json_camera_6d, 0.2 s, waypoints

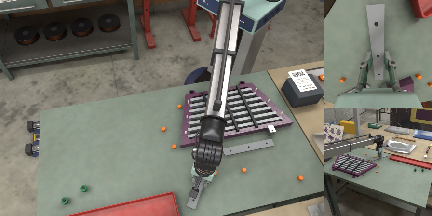R 138 259 975, 1 57 82, -92 -32 23, 29. Base. Camera 965, -1 -57 -82
{"arm": {"position": [0.138, 0.259, 0.975], "rotation": [-0.391, 0.759, -0.520, -0.920, -0.317, 0.230], "gripper": 0.029}, "base": [0.000, 0.000, 0.000]}

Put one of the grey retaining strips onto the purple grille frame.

{"arm": {"position": [0.138, 0.248, 0.959], "rotation": [-0.392, 0.759, -0.521, -0.920, -0.317, 0.230], "gripper": 0.000}, "base": [0.000, 0.000, 0.000]}
